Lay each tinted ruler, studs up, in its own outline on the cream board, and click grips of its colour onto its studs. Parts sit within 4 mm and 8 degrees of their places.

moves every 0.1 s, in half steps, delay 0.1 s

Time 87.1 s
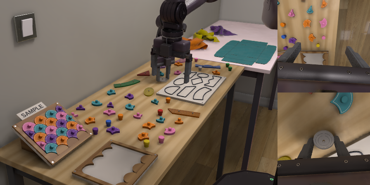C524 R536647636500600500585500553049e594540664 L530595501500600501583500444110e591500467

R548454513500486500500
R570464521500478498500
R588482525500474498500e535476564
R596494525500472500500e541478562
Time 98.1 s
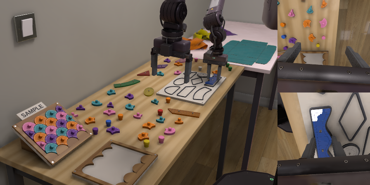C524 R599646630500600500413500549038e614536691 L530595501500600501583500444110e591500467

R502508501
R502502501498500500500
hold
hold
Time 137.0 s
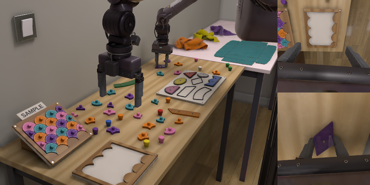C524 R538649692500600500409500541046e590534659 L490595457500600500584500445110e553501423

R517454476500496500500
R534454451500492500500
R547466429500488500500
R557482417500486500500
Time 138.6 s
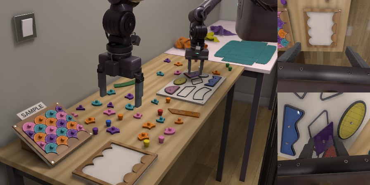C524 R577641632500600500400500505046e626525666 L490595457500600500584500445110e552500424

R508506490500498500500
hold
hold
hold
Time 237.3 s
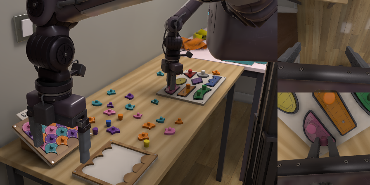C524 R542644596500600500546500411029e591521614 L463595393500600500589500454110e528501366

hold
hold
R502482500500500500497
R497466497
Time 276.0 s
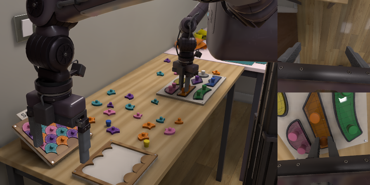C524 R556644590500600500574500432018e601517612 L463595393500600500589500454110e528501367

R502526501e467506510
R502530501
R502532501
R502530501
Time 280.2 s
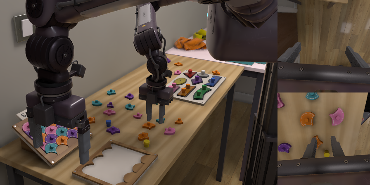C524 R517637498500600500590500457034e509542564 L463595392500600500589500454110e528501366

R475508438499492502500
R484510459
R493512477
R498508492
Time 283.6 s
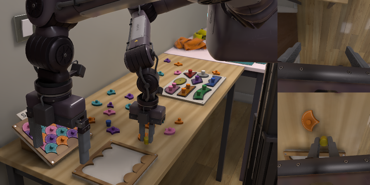C524 R512643486500600500592500462019e508545556 L463595393500600500589500454110e528501366

R526456576e501442566
R533478597e518458584
R535492605e535476597
R535498605e552494601
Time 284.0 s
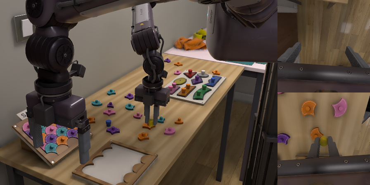C524 R517635504500600500592500462019e512535574 L463595393500600500589500454110e528501366

R535500605e565494602
R537500604e574486598
R534500603e583476594
R535500605e599474590
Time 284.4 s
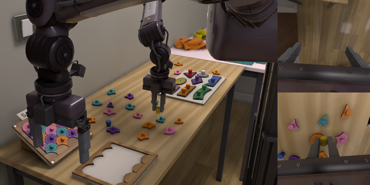C524 R524635527500600500592500462019e528532596 L463595393500600500589500454110e528501366

R535500605e614474582
R535500605e632480574
R537500604e645484559
R537500606e651482541
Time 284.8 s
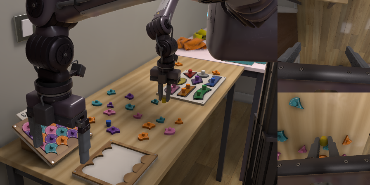C524 R532635550500600500592500462019e558528613 L463595393500600500589500454110e528501366

R535500605
R535500607
R535500605
R535500605
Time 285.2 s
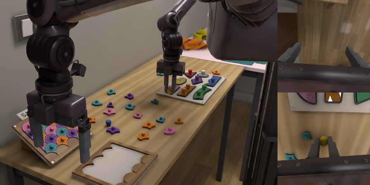C524 R539635573500600500592500461019e588522615 L463595393500600500589500454110e528501366

R534500603e588486482
R534498603
R534498603
R534500603
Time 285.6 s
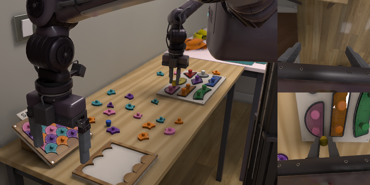C524 R547635596500600500592500461019e605518610 L463595393500600500589500454110e528501366

R534500601e532492486
R533500599e519498492
R530502585e509498496
R525504570
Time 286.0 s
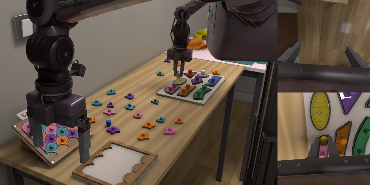C524 R554635618500600500592500462019e610517608 L463595393500600500589500454110e528501366

R517504547
R511504528
R505502511
R502500501
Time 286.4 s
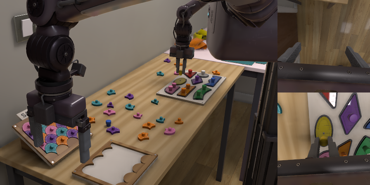C524 R557636628500600500592500462019e609517609 L463595393500600500589500454110e528501367

hold
hold
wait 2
R501498496
hold
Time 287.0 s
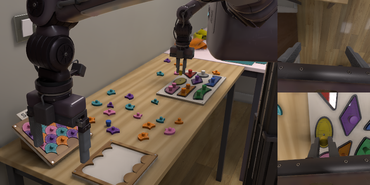C524 R557636628500600500592500462019e609517608 L463595393500600500589500454110e528501366

hold
hold
R502514500
R502528500
R502530500
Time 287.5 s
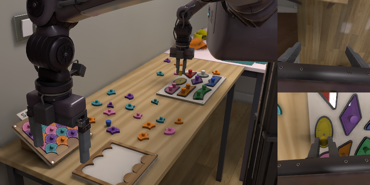C524 R557639628500600500592500462019e607517609 L463595393500600500589500454110e528501366

R502524500
R502516500
R501512498
R501514498
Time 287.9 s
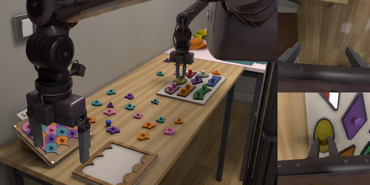C524 R557644628500600500592500462019e604518611 L463595393500600500589500454110e528501366

R501522498
R502526500
R502530500
R504532499
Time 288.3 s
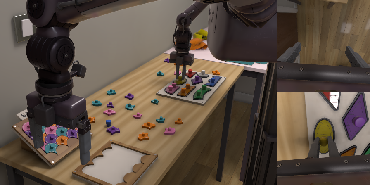C524 R557644628500600501592500461019e602518611 L463595392500600501589500454110e528501367

R504530499
R504516499e498508500
R504502499e509504496
R501496498e512500497
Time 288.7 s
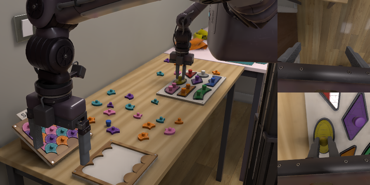C524 R557644628500600500592500461019e604519611 L463595393500600500589500454110e528501367

R501494498
R501492498
hold
hold
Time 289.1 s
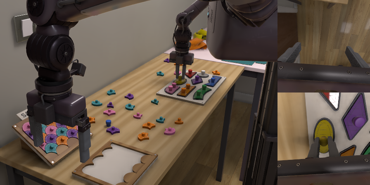C524 R557643628500600500592500462019e605519610 L463595393500600500589500454110e528501366

hold
R502504500
R502508500500500500515
R502506500
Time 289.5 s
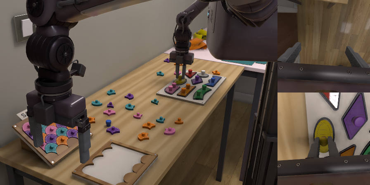C524 R557644628500600500592500462019e604519611 L463595393500600500589500454110e528501366

hold
hold
hold
hold
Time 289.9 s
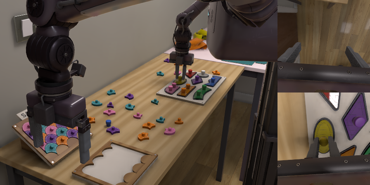C524 R557644628500600500592500462034e604519611 L463595393500600500589500454110e528501366

hold
hold
R501480498
R498464492
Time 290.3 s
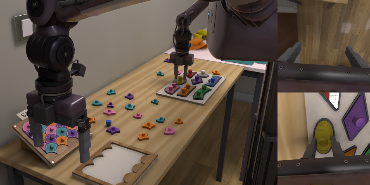C524 R557642628500600500592500462034e605519610 L463595393500600500589500454110e528501366

R481464470500498500500
R460470444500494500500
R446482426500492500500
R440492418500492500500
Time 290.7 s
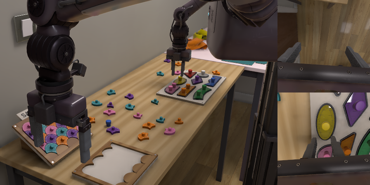C524 R549637617500600500594500465034e605518610 L463595393500600500589500454110e528501367

R439498414500492500500e451516518
R439500414500492500500e441520518
R439498416500492500500
R439498416498492500500
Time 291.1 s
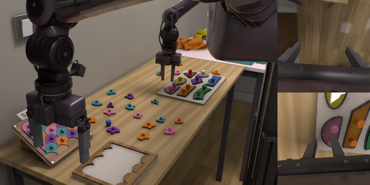C524 R533636596500600500596500472034e592522614 L463595393500600500589500454110e528501366

R441500415498492500500
R439500416500494500500
R439498416500494500500
R439498416500492500500
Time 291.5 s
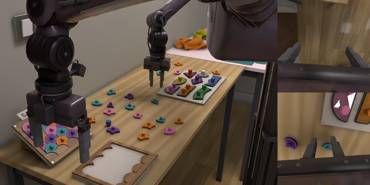C524 R521636580500600500597500476034e571525615 L463595393500600500589500454110e528501366

R439498416500492500500
R439498416500492502500e390512470
R439500416500492502500
R439498416498492500500
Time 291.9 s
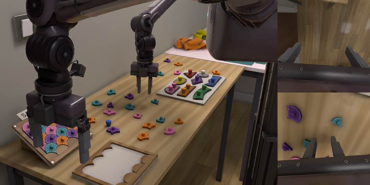C524 R507636561500600501598500482034e548528609 L463595393500600500589500454110e528501366

R439498416498492500500
R440498418500492500500
R440498418500492500500
R440498418500492500500e422508428
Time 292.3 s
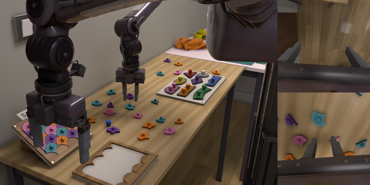C524 R491636540500600500599500489034e528532597 L463595393500600500589500454110e528501366

R442500419500492500500e429508424
R443502421499492502500e439510424
R452506433499494502500
R461508447500496500500
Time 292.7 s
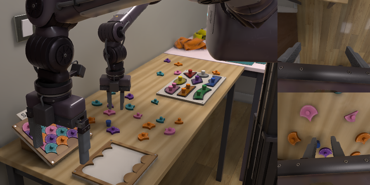C524 R480637525500600500600500494034e515534581 L463595393500600500589500454110e529501366

R476510467500496500500
R488512482
R497508495
hold
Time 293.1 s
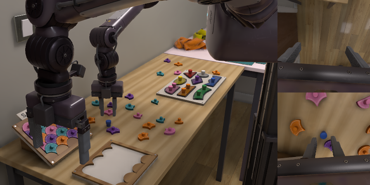C524 R476640519500600500600500496034e512536574 L463595393500600500589500454110e529501366

hold
hold
hold
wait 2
R503498505
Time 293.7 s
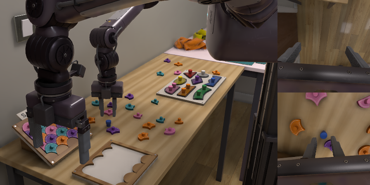C524 R476640519500600500600500495034e512536574 L463595393500600500589500454110e529501366

hold
hold
hold
R500514500
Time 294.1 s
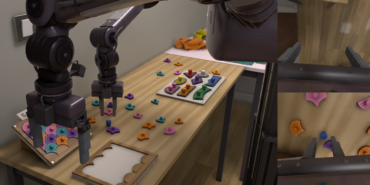C524 R476639520500600500600500495034e512535575 L463595393500600500589500454110e529501366

R500530502
R502534501
R502530501
R502522501
